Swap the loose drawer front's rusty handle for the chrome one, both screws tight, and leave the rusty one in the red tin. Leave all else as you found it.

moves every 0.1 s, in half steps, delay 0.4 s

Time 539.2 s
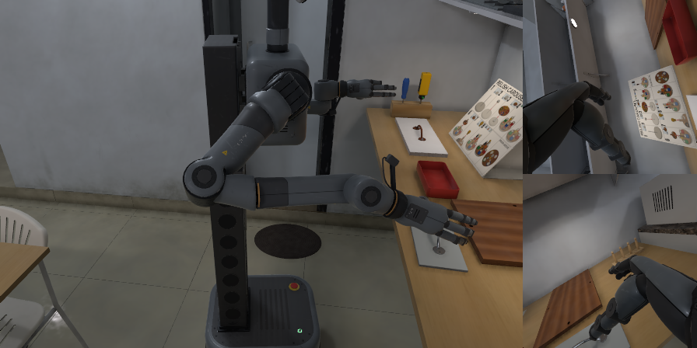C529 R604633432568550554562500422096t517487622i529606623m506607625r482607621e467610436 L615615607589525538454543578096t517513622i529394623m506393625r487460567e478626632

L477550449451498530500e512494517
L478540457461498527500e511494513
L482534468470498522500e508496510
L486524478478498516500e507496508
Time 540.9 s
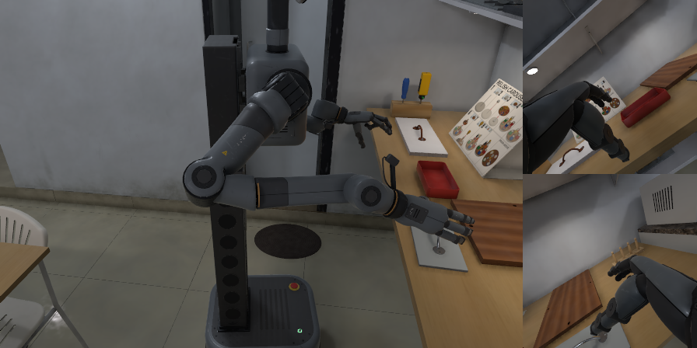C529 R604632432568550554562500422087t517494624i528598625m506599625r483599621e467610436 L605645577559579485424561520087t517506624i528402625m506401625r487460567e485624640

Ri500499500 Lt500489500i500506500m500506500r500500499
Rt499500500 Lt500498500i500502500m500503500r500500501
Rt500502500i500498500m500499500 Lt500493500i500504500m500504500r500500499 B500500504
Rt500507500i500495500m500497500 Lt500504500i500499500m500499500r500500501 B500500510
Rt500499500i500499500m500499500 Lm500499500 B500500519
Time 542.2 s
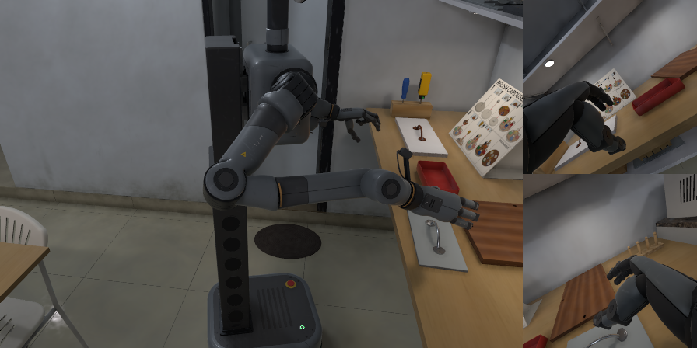C529 R616632447561550562572500430071t517503624i528590625m506591625r483591621e478611433 L599645590561579493422561510068t517495624i527411625m506411625r487460567e474624637

B500500572
B500500576
B500500579
R501500502 B500500581
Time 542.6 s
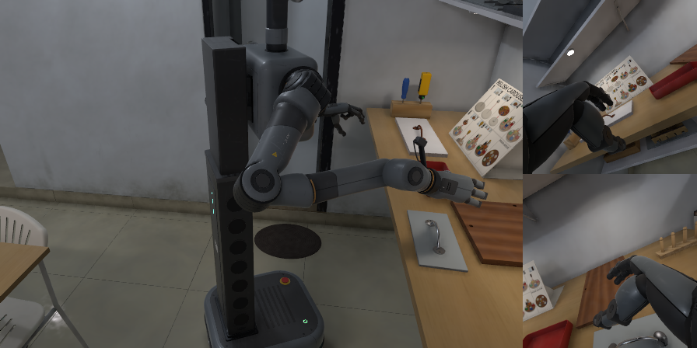C529 R630632469549550572583500444071t517503624i528590625m506591625r483591621e496611431 L588645607561579504421561496068t517495624i527411625m506411625r487460567e457624631

B500500583
B500500584
B500500585
B500500584
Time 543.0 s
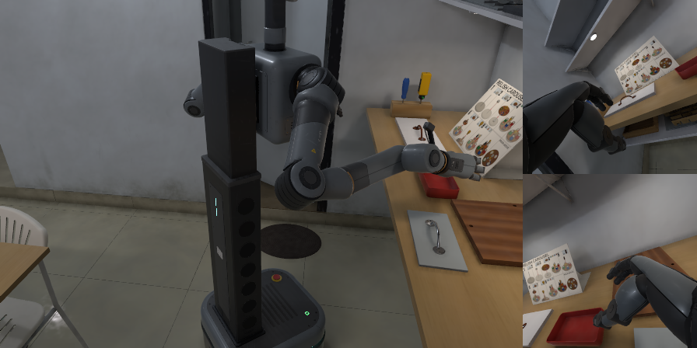C529 R642632501531550581594500465071t517503624i528590625m506591625r483591621e519611433 L569645626559579518424561478068t517495624i527411625m506411625r487460567e436624619

B500500583
B500500581
B500500580
B500500577
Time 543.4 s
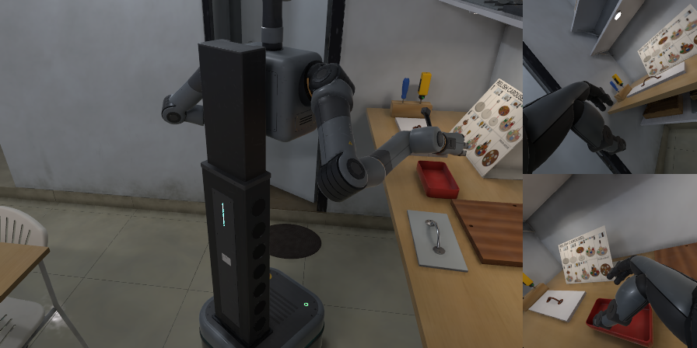C529 R646632539509550586599500489071t517503624i528590625m506591625r483591621e544611442 L544645641553579532432561459068t517495624i527411625m506411625r487460567e417624601

B500500573
B500500568
R501500497 B500500563
B500500558
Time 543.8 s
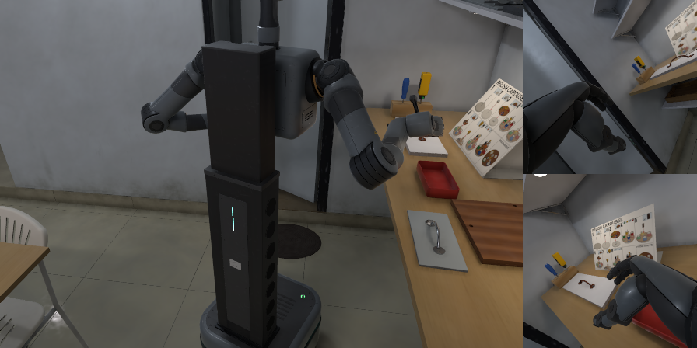C529 R641632574488550586599500514071t517503624i528590625m506591625r483591621e566611456 L517645649543579544444561444068t517495624i527411625m506411625r487460567e404624579

B500500552
B500500546
L502500499 B500500539
B500500532
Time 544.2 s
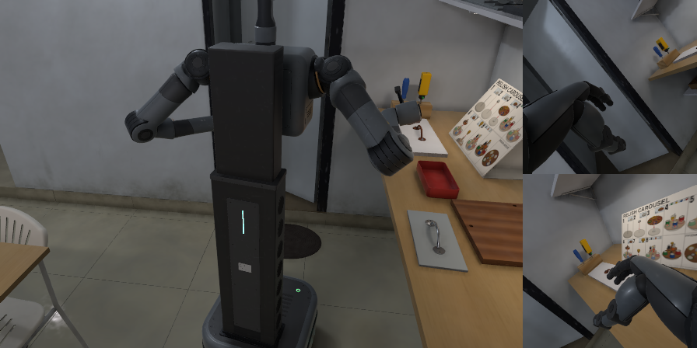C529 R630632602471550582594500533071t517503624i528590625m506591625r483591621e581611471 L494645650534579551457561434068t517495624i527411625m506411625r487460567e397624558

B500500525
R501500497 B500500519
B500500511
L503500501
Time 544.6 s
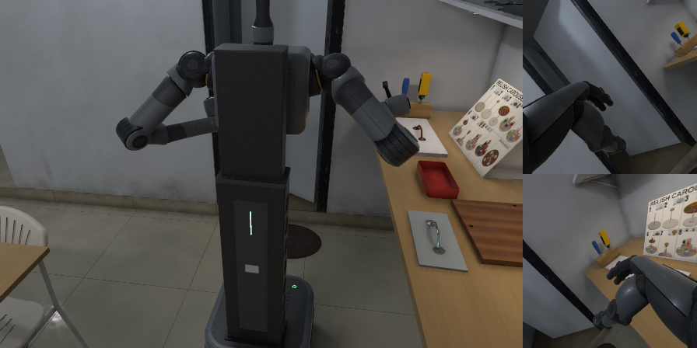C529 R620632619461550577589500546071t517503624i528590625m506591625r483591621e590611484 L479645649526579556466561429068t517495624i527411625m506411625r487460567e395624544

B505500500
R502500499 L500500500 B514500500
B524500500
B532500500
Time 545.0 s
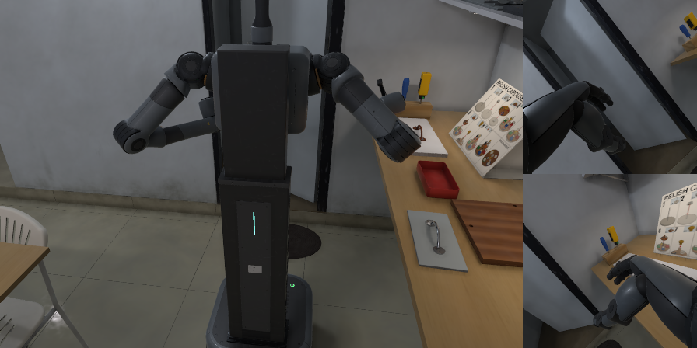C529 R616632625457550575587500550071t517503624i528590625m506591625r483591621e593610490 L474645648524579557469562427068t517495624i527411625m506411625r487460567e394624537

B540500500
B548500500
B554500500
B559500500
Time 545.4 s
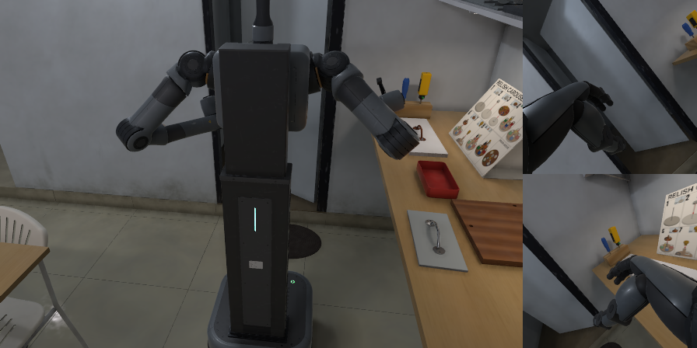C529 R617632631457550575587500550071t517503624i528590625m506591625r483591621e593610495 L475644654524579557469562427068t517495624i527411625m506411625r487460567e395624543

B564500500
B567500500
B569500501
B569500501
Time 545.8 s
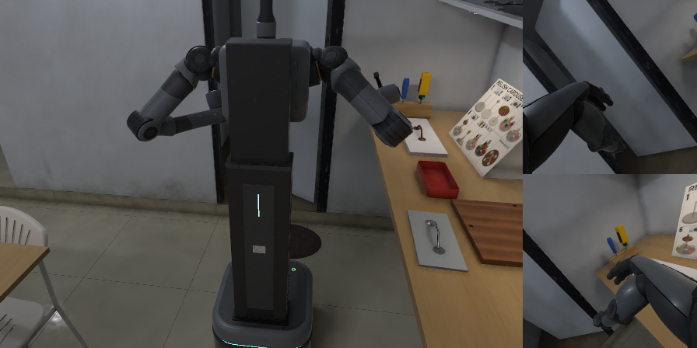C529 R621632656457550575587500550071t517503624i528590625m506591625r483591621e597610521 L478645679524579557469562427068t517495624i527411625m506411625r487460567e399624569

B568500501
B566500500
B564500500
B560500500
